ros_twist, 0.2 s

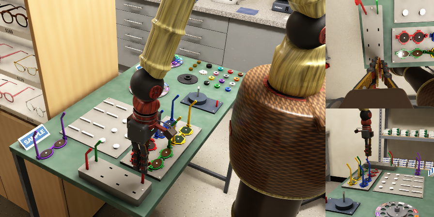R 480 238 94, 5 -3 -100, -42 -91 1, 3. Base. Camera 378 920 754, 6 -83 -55, -100 -9 3

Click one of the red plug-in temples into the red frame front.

twist: {linear: {x: 0.003, y: 0.000, z: 0.075}, angular: {x: 0.00, y: 0.00, z: 0.00}}
gripper: {position: 0.000}
cmd_vel: {linear: {x: 0.000, y: 0.000}, angular: {z: 0.00}}
